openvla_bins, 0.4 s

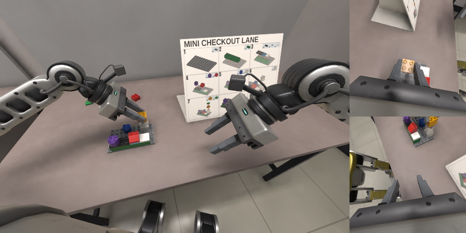R 99 61 311, -59 57 57, -2 -71 70, 48. L -120 -7 415, 63 43 65, 22 70 -68, 30. Base. Camera 372, 0 -70 -72

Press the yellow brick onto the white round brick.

128 128 128 128 128 128 111 127 131 131 128 128 128 0 128 128 128
